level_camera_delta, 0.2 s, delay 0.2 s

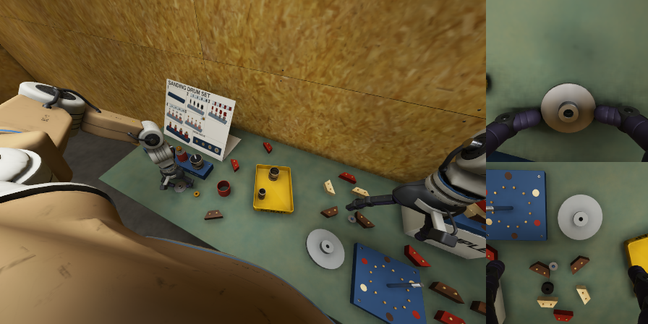R 338 391 130, 0 100 0, -88 0 47, 126, tips 0 -74 146, 0 74 147. L -284 650 371, 0 100 0, -100 0 8, 50, tips 0 34 134, 0 -33 132. Base. Head 28 51. Camera 653, 0 78 62, 100 0 0

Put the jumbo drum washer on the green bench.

R500500500 L500449500500500500518t500508510i500490513 B500500500
